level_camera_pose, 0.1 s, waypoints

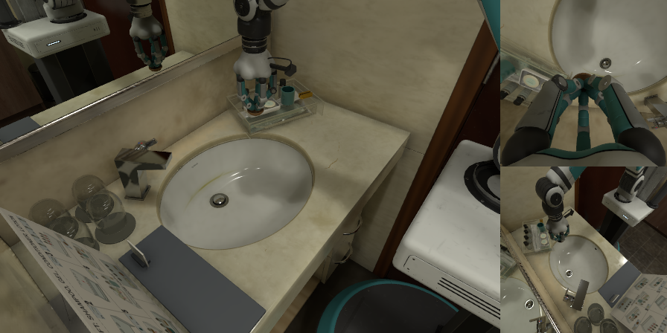R -2 452 741, -1 100 0, -100 -1 -8, 8, tips 0 -12 146, 11 -4 145, 7 10 146, -7 10 146, -12 -4 146. Base. Camera 1416, -2 68 74, 100 4 0
R499613435499600500400499492008t500500500i500500500m500500500r500500500l500500500 B500500500

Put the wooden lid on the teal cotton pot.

R508610449500600499400500502000t500509495i488504493m492489492r507489492l512504493
